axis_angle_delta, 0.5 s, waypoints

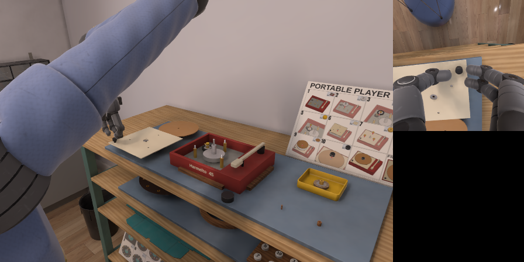R 569 256 77, 0 0 -100, 19 98 0, 27, tips 0 -26 159, 15 24 160, -15 24 160. Base. Camera 29 -657 506, 69 61 -39, 65 -76 -3

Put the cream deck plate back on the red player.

position: 0.0 -0.1 -2.6; rotation: 0.22 0.08 -0.97 0.5; thumb: 0.0 -0.1 0.0; index: 0.0 0.0 0.0; middle: 0.0 0.0 0.0
base: 0.0 0.0 0.0
